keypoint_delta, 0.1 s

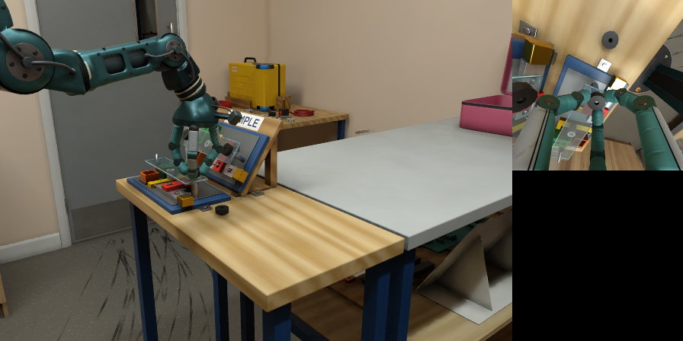R -134 266 886, -9 99 -6, -84 -11 -54, 25, tips 0 -21 152, 17 10 153, -19 11 153. Base. Camera 1192, 0 29 96, 100 1 0

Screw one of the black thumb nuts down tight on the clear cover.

R500501499488498491512502513t500504498i494497497m506496496 B500500500
